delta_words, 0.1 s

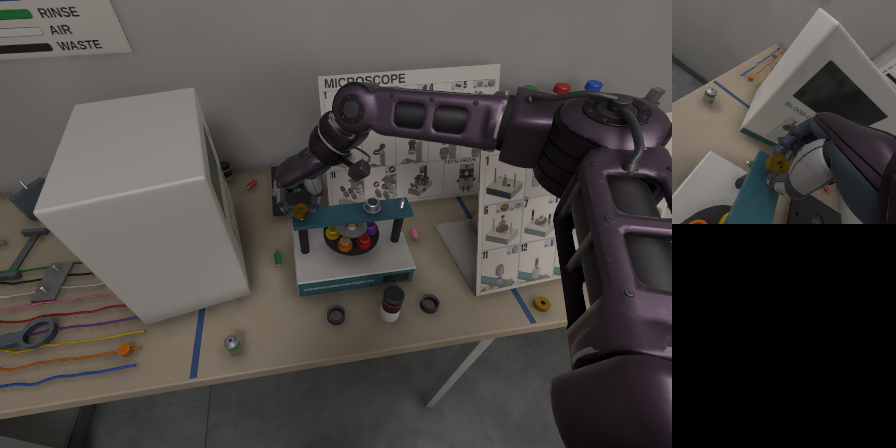R -63 392 387, 0 100 0, -100 0 -5, 21, tips 12 21 104, 20 54 105, 5 55 105, -8 35 48, -18 34 43. Base. Head -12 48. Camera 564, 0 74 67, 100 0 0

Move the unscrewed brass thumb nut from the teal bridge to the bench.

R up 5 close 15t502516496i499491497m500492497r500500500l500500500 B500500500
